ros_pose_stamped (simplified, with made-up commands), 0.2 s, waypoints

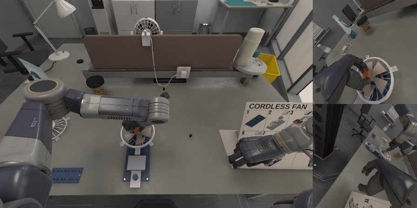R 270 -303 134, 0 0 -100, 0 100 0, 34, tips 15 22 125, 24 71 125, 6 71 125, -10 40 66, -21 39 60. L 434 84 110, 0 0 -100, -51 -86 0, 17, tips 15 -32 123, 24 -64 125, 5 -64 125, -10 -42 56, -22 -41 51. Base. Head 0 48. Camera 112 -1 626, 67 0 -74, 0 -100 0
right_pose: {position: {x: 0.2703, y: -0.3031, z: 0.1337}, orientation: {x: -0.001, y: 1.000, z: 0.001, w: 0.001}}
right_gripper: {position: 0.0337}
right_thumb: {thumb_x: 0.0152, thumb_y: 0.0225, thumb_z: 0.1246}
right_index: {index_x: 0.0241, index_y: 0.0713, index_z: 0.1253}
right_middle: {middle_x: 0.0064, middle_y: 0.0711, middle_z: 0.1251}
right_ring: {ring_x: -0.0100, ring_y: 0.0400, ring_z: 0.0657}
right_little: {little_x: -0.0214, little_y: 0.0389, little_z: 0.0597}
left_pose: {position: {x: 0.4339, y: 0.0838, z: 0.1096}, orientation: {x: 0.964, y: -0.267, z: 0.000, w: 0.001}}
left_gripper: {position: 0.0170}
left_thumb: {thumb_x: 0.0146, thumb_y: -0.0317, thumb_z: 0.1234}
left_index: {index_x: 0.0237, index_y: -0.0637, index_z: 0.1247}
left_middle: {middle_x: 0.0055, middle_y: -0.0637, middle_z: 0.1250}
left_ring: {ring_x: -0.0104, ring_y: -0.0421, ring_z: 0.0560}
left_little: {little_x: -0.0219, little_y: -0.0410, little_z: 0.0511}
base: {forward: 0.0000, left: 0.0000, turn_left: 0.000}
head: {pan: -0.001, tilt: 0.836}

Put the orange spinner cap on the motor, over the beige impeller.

right_pose: {position: {x: 0.2703, y: -0.3034, z: 0.1330}, orientation: {x: -0.001, y: 1.000, z: 0.000, w: 0.001}}
right_gripper: {position: 0.0336}
right_thumb: {thumb_x: 0.0151, thumb_y: 0.0230, thumb_z: 0.1242}
right_middle: {middle_x: 0.0063, middle_y: 0.0708, middle_z: 0.1252}
right_ring: {ring_x: -0.0104, ring_y: 0.0402, ring_z: 0.0655}
right_little: {little_x: -0.0209, little_y: 0.0390, little_z: 0.0594}
left_pose: {position: {x: 0.4345, y: 0.0811, z: 0.1046}, orientation: {x: 0.964, y: -0.267, z: 0.000, w: 0.000}}
left_gripper: {position: 0.0022}
left_thumb: {thumb_x: 0.0155, thumb_y: -0.0487, thumb_z: 0.1175}
left_index: {index_x: 0.0218, index_y: -0.0543, index_z: 0.1217}
left_middle: {middle_x: 0.0055, middle_y: -0.0550, middle_z: 0.1217}
left_ring: {ring_x: -0.0106, ring_y: -0.0423, ring_z: 0.0558}
left_little: {little_x: -0.0211, little_y: -0.0402, little_z: 0.0517}
base: {forward: 0.0000, left: 0.0002, turn_left: 0.000}
head: {pan: -0.003, tilt: 0.836}
